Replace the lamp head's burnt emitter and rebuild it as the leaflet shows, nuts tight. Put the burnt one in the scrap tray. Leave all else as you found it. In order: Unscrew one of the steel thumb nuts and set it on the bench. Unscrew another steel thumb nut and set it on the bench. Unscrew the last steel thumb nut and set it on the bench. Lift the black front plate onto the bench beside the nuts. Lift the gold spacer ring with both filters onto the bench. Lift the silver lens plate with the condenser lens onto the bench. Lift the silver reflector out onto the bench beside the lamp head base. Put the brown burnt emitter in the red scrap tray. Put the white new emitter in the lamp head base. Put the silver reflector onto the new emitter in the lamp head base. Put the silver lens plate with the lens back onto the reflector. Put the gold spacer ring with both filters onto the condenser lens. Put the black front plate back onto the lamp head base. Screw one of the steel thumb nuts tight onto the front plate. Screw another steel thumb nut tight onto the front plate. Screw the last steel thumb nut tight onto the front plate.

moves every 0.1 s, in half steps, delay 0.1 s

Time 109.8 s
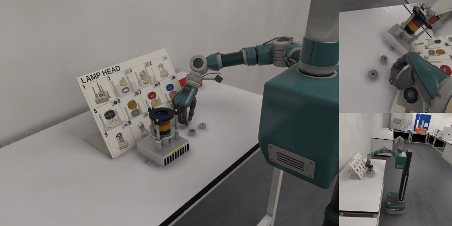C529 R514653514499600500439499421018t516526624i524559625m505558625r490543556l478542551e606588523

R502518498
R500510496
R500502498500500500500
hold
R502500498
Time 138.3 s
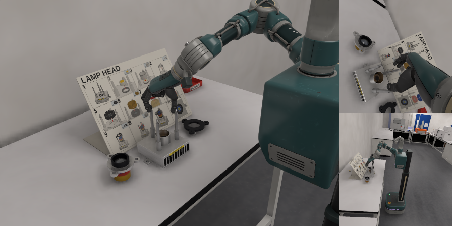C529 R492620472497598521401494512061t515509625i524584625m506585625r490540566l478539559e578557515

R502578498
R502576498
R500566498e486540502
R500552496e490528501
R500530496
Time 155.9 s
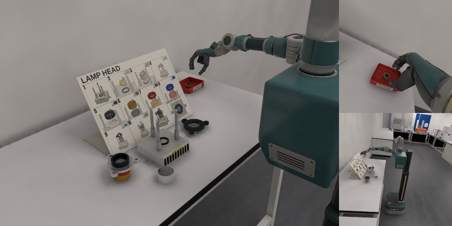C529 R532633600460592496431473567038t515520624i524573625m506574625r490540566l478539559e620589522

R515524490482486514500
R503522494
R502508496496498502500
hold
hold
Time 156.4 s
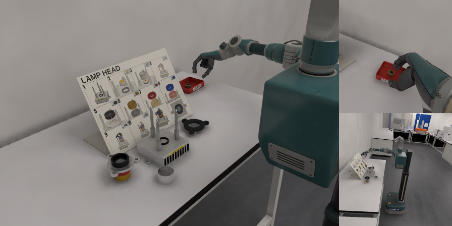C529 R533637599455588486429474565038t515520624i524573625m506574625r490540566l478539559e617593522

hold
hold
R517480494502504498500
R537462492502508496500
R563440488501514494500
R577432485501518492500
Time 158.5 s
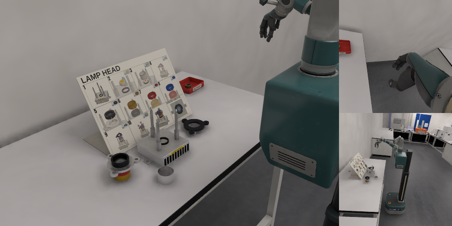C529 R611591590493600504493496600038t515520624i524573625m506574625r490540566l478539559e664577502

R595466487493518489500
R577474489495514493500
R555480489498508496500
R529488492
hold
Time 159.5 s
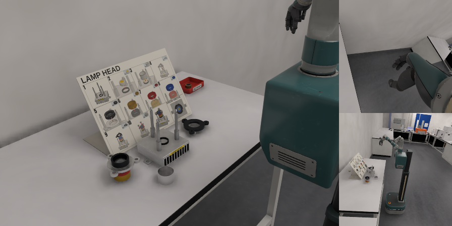C529 R632585588500600500505500600038t515520624i524573625m506574625r490540566l478539559e666577500

B495495507
B492491512
B489488517
B487486520
B485483524
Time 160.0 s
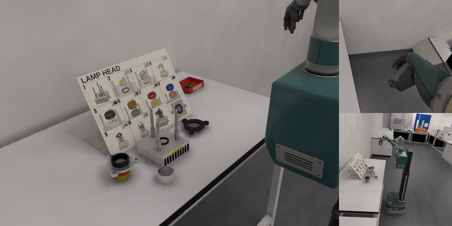C529 R630585590500600500501500600038t515520624i524573625m506574625r490540566l478539559e667577504

B483480528
B480477532
B478475536
B476472540
B474469543
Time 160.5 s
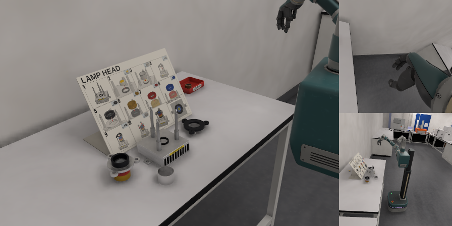C529 R623585595500600500491500600038t515520624i524573625m506574625r490540566l478539559e670577514

B471466546
B469464550
B468462553
B466460556
B465457559
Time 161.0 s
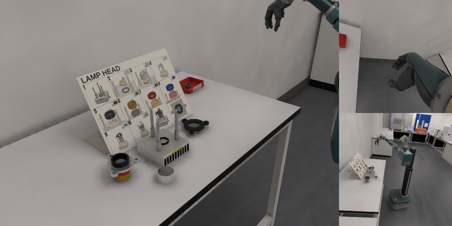C529 R612585601500600500474500596038t515520624i524573625m506574625r490540566l478539559e672577530

B463455562
B462453564
B460452566
B459450568
B458449570
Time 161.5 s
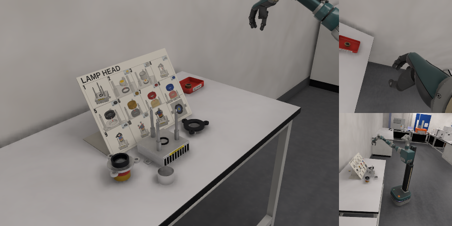C529 R596585606500600500453500588038t515520624i524573625m506574625r490540566l478539559e670577550

B457447572
B457446574
B456445575
B455444576
B455444577
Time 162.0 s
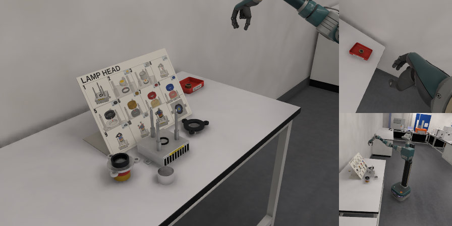C529 R577585607500600500432500573038t515520624i524573625m506574625r490540566l478539559e663577573

B455443578
B454443578
B454443578
B454443577
B455443577
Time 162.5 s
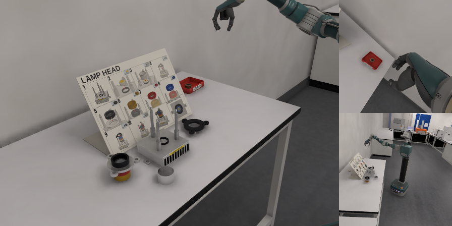C529 R557585603500600500415500552038t515520624i524573625m506574625r490540566l478539559e649577593

B454444577
B455445576
B455445575
B457446574
B457447573
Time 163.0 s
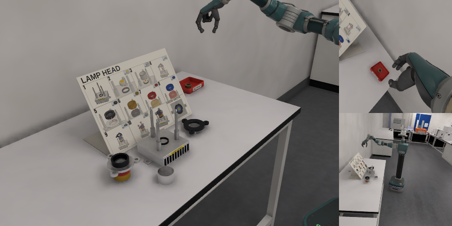C529 R539584594500600500404500527038t515520624i524573625m506574625r490540566l478539559e631577609

B458448571
B459449569
B460451567
B461453564
B463455562
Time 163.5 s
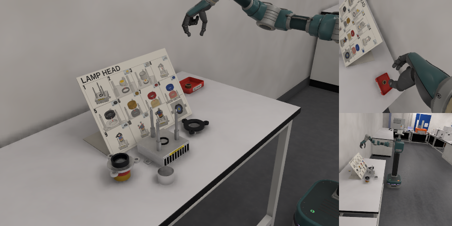C529 R525585582500600500400500503038t515520624i524573625m506574625r490540566l478539559e611577619

B464457560
B466459557
B467461554
B469464550
B471466548
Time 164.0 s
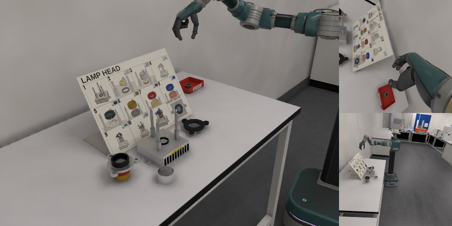C529 R517585570500600500401500483038t515520624i524573625m506574625r490540566l478539559e593577623

B473469544
B475471541
B477474536
B480476533
B482479529
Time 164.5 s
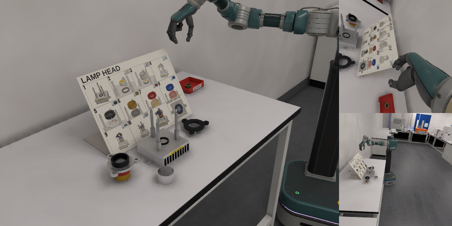C529 R512585560500600500405500469038t515520624i524573625m506574625r490540566l478539559e581577624

B484482526
B487486521
B489489517
B492491513
B494494509
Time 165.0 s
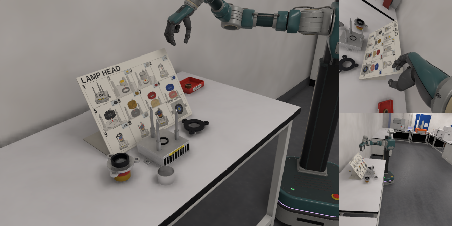C529 R510585554500600500408500461038t515520624i524573625m506574625r490540566l478539559e574577623

B497497504
hold
hold
hold
hold
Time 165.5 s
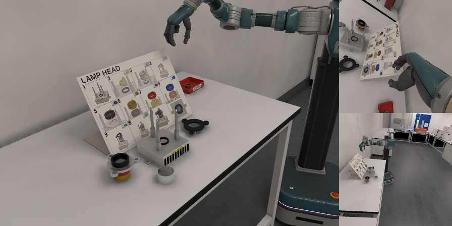C529 R510584553500600500408500460038t515520624i524573625m506574625r490540566l478539559e574577623

hold
B498498503
B494494510
B488487520
B482480530
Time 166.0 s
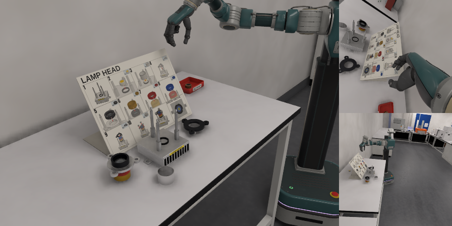C529 R510584551500600500409500458038t515520624i524573625m506574625r490540566l478539559e572577623

B476473540
B471467549
B467462558
B464457564
B462454569
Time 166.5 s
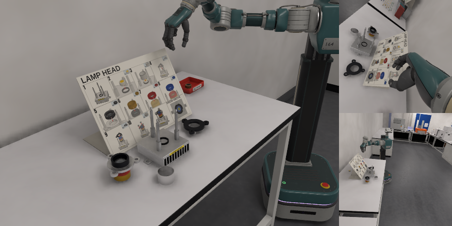C529 R509585537500600500418500443038t515520624i524573625m506574625r490540566l478539559e557577619

B460451573
B458449576
B457447578
B457448578
B458449576
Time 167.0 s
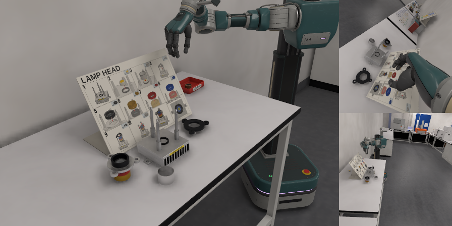C529 R512585516500600500436500423038t515520624i524573625m506574625r490540566l478539559e537577607

B460451572
B462454568
B465459562
B469464555
B473469547
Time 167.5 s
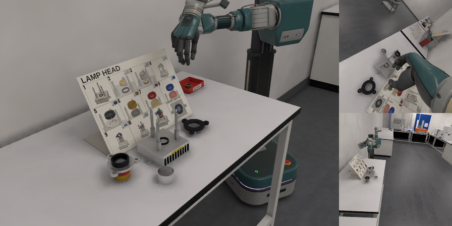C529 R519585499500600500456500410038t515520624i524573625m506574625r490540566l478539559e523577593

B478475538
B484482529
B490489518
hold
hold
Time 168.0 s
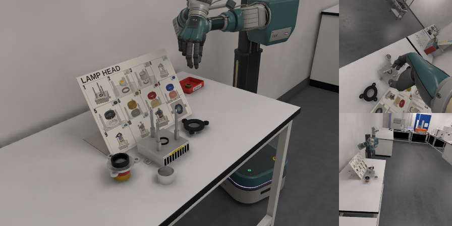C529 R523585492500600500464500407038t515520624i524573625m506574625r490540566l478539559e519577587

hold
hold
hold
hold
hold
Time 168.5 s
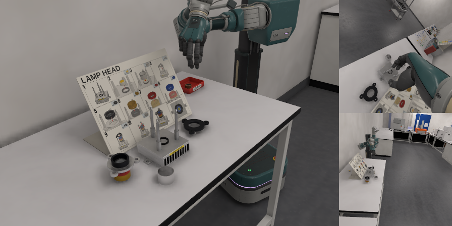C529 R524585492500600500464500407038t515520624i524573625m506574625r490540566l478539559e519577587

hold
R480496518
R456494535
R430494555500498502500
R417492564
R412492569500498504500
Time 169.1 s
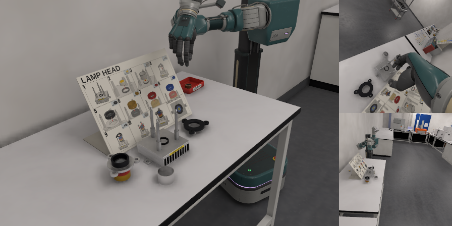C529 R511584501499600500465500406038t515520624i524573625m506574625r490540566l478539559e515579595

R410492569
R410492569500498502500e487514542
R410492569500498502500
R412492569500498504500
R412492569502498504500
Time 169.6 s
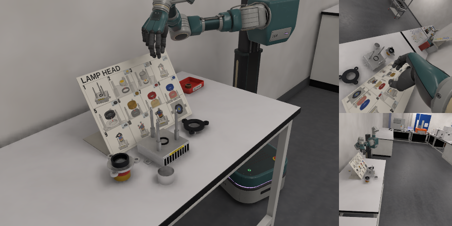C529 R488582518497600500466499406038t515520624i524573625m506574625r490540566l478539559e511582607

R412492569
R411494567500498502500
R409494567500498504500e499502510
R411496567500498504500
R415506563
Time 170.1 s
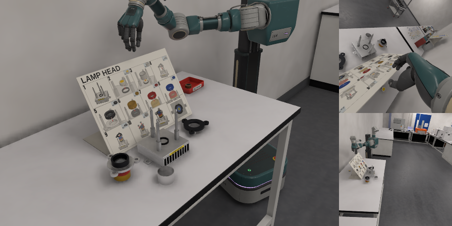C529 R464581535495600501468499405038t515520624i524573625m506574625r490540566l478539559e510582611

R418518558502498504500
R428532551
R438546542500498504500
R449564532
R458576523500498502500
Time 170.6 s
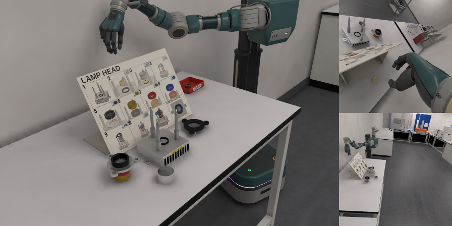C529 R446590547493600501470499405038t515520624i524573625m506574625r490540566l478539559e510582614

R471586513500498502500
R481592506
R488594499500500502500
R492594497500500502500
R495594495500498504500
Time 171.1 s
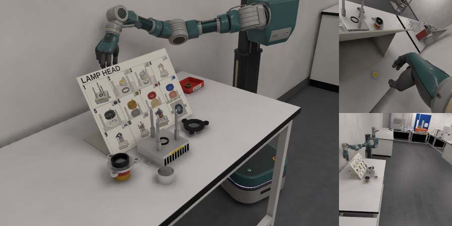C529 R439613548492600502471499404038t515520624i524573625m506574625r490540566l478539559e510592618

R497592494
R499582492500498502500
R501572492500498502500
R503564488500496504500
R505560487501496506500
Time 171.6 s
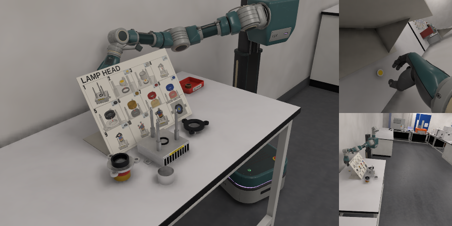C529 R438634546490599502473499404038t515520624i524573625m506574625r490540566l478539559e512600618

R508558483501494510500
R510556481501492512500
R512552478501492512500
R512542480501492512500
R510524487
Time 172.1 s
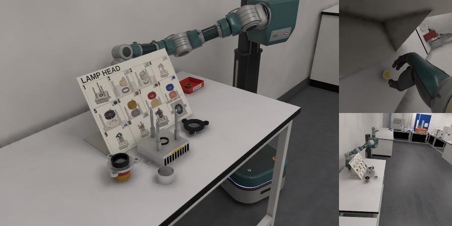C529 R439648541480598503479498402038t515520624i524573625m506574625r490540566l478539559e514607618

R505508495
hold
hold
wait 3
R506498499
hold
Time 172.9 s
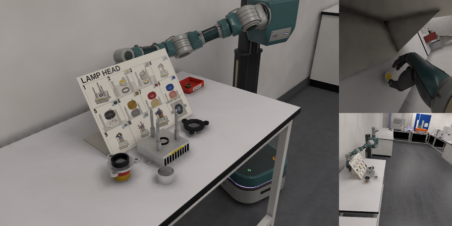C529 R439649540479598502480498402038t515520624i524573625m506574625r490540566l478539559e514607617

hold
R504498502
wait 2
R507508507
R509520511t500502500i500497500m500497500
R507528511t500504500i500495500m500495500
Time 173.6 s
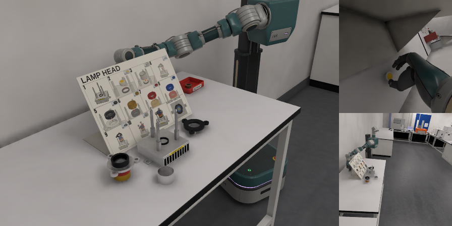C529 R440650541479598503480498402038t515520624i524573625m506574625r490540566l478539559e514608618

R504524503i500495500m500495500
R504516502t500504500i500495500m500495500
Ri500495500m500495500
Rt500503500i500495500m500497500
Rt500498500i500495500m500500499
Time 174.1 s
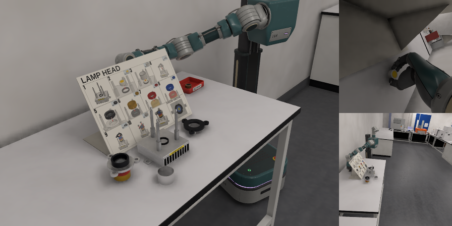C529 R440654542479598502480498402027t515524624i524565626m506567626r490540566l478539559e515610619

Rt500503500i499499500m500498499
Rt500509499i499498499m500496499r500500498l501500499
Rt501510498m500495499r500500497l501501497
Rr500500497
Rt501509498i499495499m500494498r500500497l501500497
R502486500r500500497l501500498
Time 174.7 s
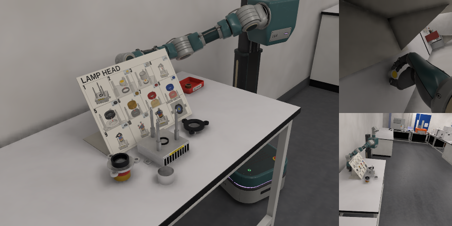C529 R440655542479598502480498402025t515525624i524565625m506566625r490540563l479540556e515610619

R502466502500498500500r500500497l500500498
R501446506500494500500t500510498r500500497l500500498
R500438514500492500500l500500498
R498432518500490498500m500494498r500501497l500501498
R498420520500488498500
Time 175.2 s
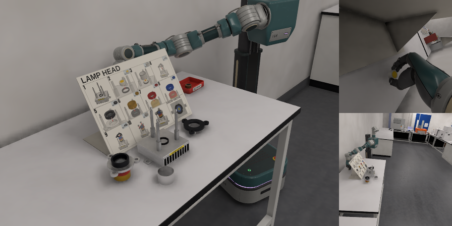C529 R440644544480598502483498401025t515525624i523564626m506566625r490540559l479540553e513605620

R500410516500488500500t501511498l500501499
R505404509500490500500m499493498r500501499l500501499
R510402503500492500500t501513497i500494498
R512400499500492500500r500501499
R514400498500494500500r499501499
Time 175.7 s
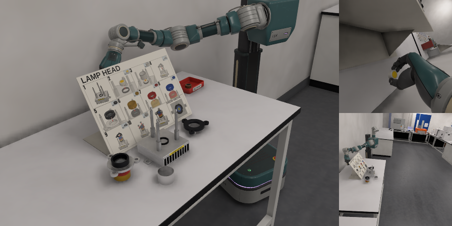C529 R440622546480598499493498400024t515525624i524563625m506565626r490542557l478541551e510595620

R514400496500494500500i499495499r499501499e496450464
R516402496
R521402493502496500500
R529404492502494502500
R543408487500490500500
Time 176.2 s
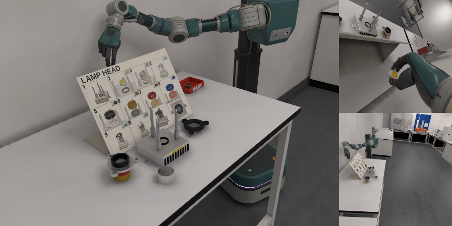C529 R443597545481598499497498400024t515525624i524564626m506566626r490542556l478542551e510583614

R554418481500488500500
R566432476502482500500
R577450471502474500500
R589466465502466498500
R598482462502460496500
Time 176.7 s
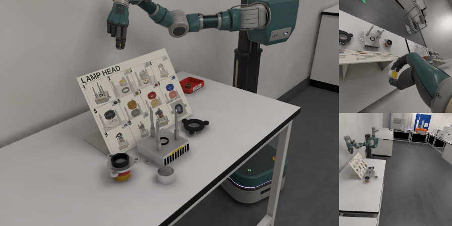C529 R458579540481598496513499401024t515525624i524564626m506566626r490542556l478542551e511579609

R608494459502456496500
R614502460502454496500
R617506464502454496500
R617510468502454496500
R618512474502454498500
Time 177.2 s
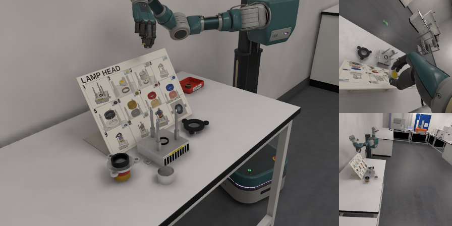C529 R485579530486599492550500413024t515525624i524564626m506566626r490542556l478542551e511582607

R620512480502460498500
R621514484502468498500
R622516490500478498500
R620518494498486498500
R621518500498490498500
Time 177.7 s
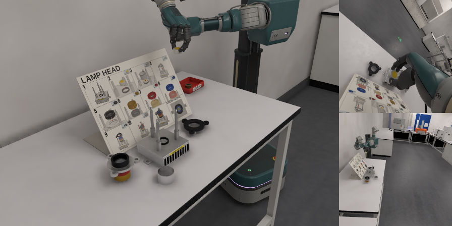C529 R515582525489599489572501431024t515525624i524564626m506566626r490542556l478542551e511584609

R621518502498492498500e499510508
R621520504498492498500e500510502
R624520505498492498500e500510502
R622522510498492498500
R622522512498494498500
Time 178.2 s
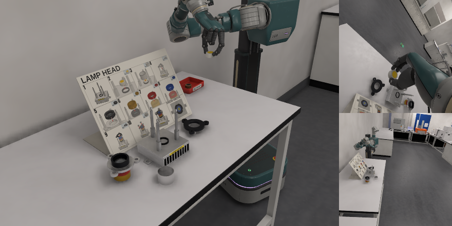C529 R545587526489599487577500436024t515525624i524564626m506566626r490542556l478542551e511585609

R620522512498494498500
R620522512498492500500t500512497m500492497r500501500
R620522514498492500500
R620522514496492500500e511490460
R620520514496492498500e514492452
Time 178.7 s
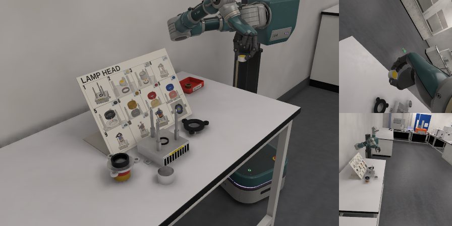C529 R575593529489598485581500441024t515525624i524563626m506566626r490543556l478542551e512582602

R618520514498492498500
R619522516498492500500
R617522514498492500500
R604518514498494500500
R580514511498496498500
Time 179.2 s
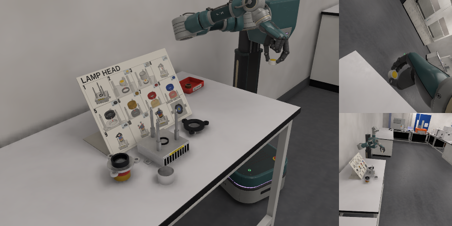C529 R605599532490598482585499447024t515525624i524563626m506566626r490543556l478542551e520578585

R549508508498496498500
R521502508
R507498505
hold
hold
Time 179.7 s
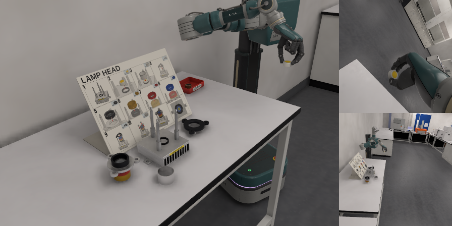C529 R613600533491598481586498448024t515525624i524563626m506566626r490543556l478542551e523577581

hold
hold
R498500504
hold
hold
hold
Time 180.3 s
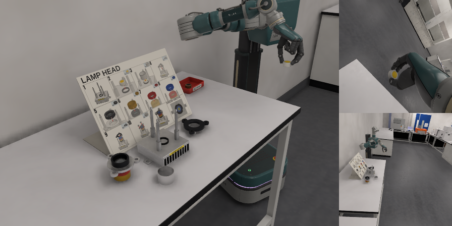C529 R613601533491598481586498448024t515525624i524563626m506566626r490543556l478542551e522577581

hold
B501502498
B504504495
B506506490
B509509487
B511512483
B514514479
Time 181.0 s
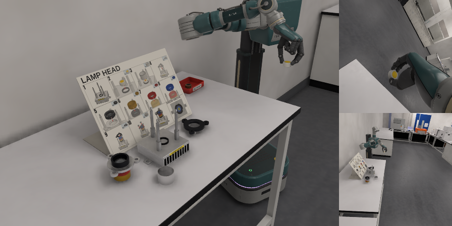C529 R613601532491598481584498446024t515525624i524563626m506566626r490543556l478542551e524577583

B517516475
B519519471
B522522467
B524524463
B527526460
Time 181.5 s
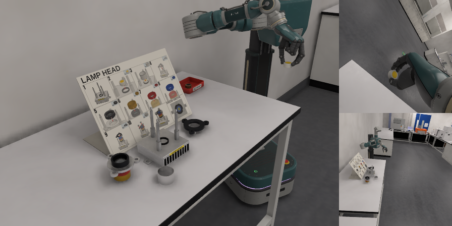C529 R613601530489598482578498438024t515525624i524563626m506566626r490543556l478542551e530577589

B529528457
B531530453
B533532449
B536534446
B538536443
